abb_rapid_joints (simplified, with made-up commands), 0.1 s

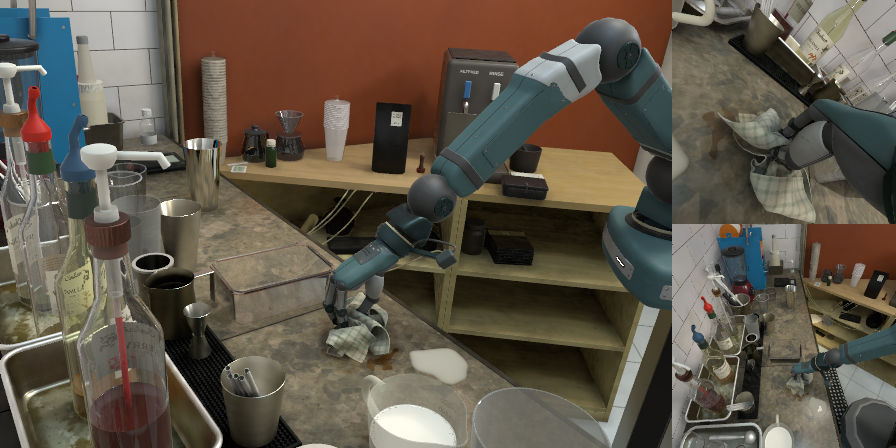R joints -31 43 93 4 1, 595 357 918, 7 4 -100, 85 51 8, 0, tips 18 40 123, 21 56 126, 4 53 125. Torso joints 622. Camera 501 1145 1445, 14 -90 -41, -98 -18 5
MoveAbsJ [-31.5,43.0,92.7,3.5,0.6], v10, fine, tool0;
g_MoveTo 0.0;
Set_thumb [17.9,40.4,122.9];
Set_index [21.4,56.1,126.1];
Set_middle [3.8,53.2,124.9];
Set_torso [621.9];

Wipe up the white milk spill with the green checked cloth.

MoveAbsJ [-32.2,40.0,98.6,1.7,0.2], v300, fine, tool0;
Set_thumb [21.0,76.4,101.8];
Set_index [18.5,26.1,109.9];
Set_middle [4.9,40.7,118.0];
